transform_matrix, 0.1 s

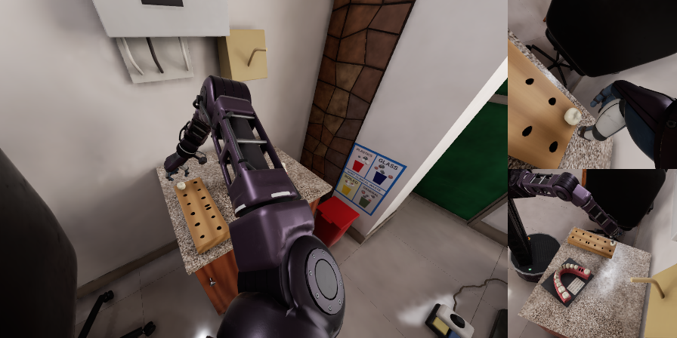R 535 -435 103, 20 -18 -96, 64 77 -1, 26, tips 12 13 105, 13 66 105, 5 36 62, -8 34 55, -18 33 50. Base. Head -69 39. Camera 83 -83 542, 28 -72 -63, -93 -37 0
matrix: -0.739 0.643 0.202 0.535 0.618 0.766 -0.179 -0.435 -0.270 -0.008 -0.963 0.103; gripper: 0.026; thumb: 0.012 0.013 0.105; index: 0.013 0.066 0.105; middle: 0.005 0.036 0.062; ring: -0.008 0.034 0.055; little: -0.018 0.033 0.050
base: 0.000 0.000 0.000
head: -1.197 0.679

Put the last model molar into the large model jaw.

matrix: -0.773 0.595 0.219 0.541 0.573 0.803 -0.162 -0.433 -0.272 0.000 -0.962 0.094; index: 0.013 0.066 0.106; middle: 0.005 0.036 0.063; little: -0.018 0.032 0.050
